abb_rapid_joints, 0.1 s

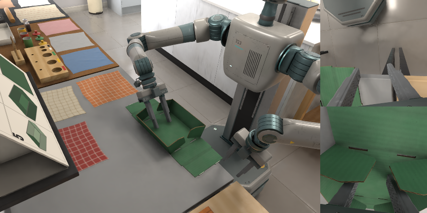R joints 71 40 -72 109 93 -67 -25, 569 -46 799, 0 59 -81, -100 0 0, 60. L joints 100 65 -105 121 100 -71 53, 495 293 799, -1 -26 -97, 0 97 -26, 63. Torso joints 548. Base. Camera 1086 564 1549, -49 -60 -64, -79 61 4
T_ROB_R: MoveAbsJ [70.9,39.8,-71.9,109.5,92.7,-67.0,-25.5], vmax, fine, tool0;
T_ROB_R: g_MoveTo 59.9;
T_ROB_L: MoveAbsJ [100.1,65.1,-104.8,120.8,99.9,-71.1,53.3], vmax, fine, tool0;
T_ROB_L: g_MoveTo 63.1;
Set_torso [547.7];
Set_base [0.0,0.0,0.0];

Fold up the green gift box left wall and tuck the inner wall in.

T_ROB_R: MoveAbsJ [70.4,39.5,-72.5,109.2,91.8,-67.0,-25.4], vmax, fine, tool0;
T_ROB_R: g_MoveTo 60.2;
T_ROB_L: MoveAbsJ [99.7,65.1,-104.9,120.7,99.6,-70.7,53.1], vmax, fine, tool0;
Set_base [-0.1,0.1,0.0];
